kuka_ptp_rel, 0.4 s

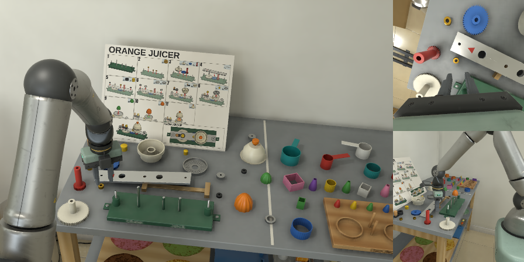R joints 8 28 5 113 -4 39 -31, 507 -30 62, 0 1 -100, 50 -86 0, 30. Torso joints 532. Base. Camera -473 -351 990, 81 4 -59, 9 -99 5

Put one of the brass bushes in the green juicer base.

PTP_REL {A1 -1.94, A2 0.48, A3 -1.49, A4 -0.88, A5 0.32, A6 0.45, A7 4.83}
